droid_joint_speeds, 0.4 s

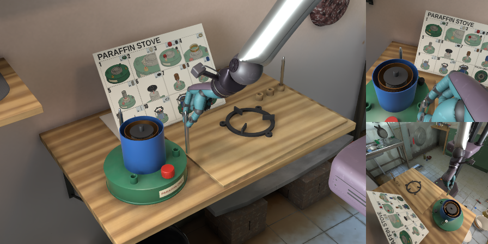R joints -14 38 16 113 34 -17 1, 532 263 216, 5 42 -91, 99 -12 0, 0, tips 15 36 124, 16 58 125, 7 45 63, -10 43 56, -22 42 50. Torso joints 806. Base. Camera -318 747 868, 73 -40 -56, -51 -86 -4

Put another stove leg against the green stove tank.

[-0.26, 0.21, 0.02, -0.45, -0.13, 0.36, -0.20, 1.00, 0.002, 0.001, 0.000, 0.000, 0.000, 0.000, 0.000, 0.000, 0.000, 0.000, 0.000, 0.000, 0.000, 0.000, 0.000, 0.000, 0.000, 0.000, 0.000]
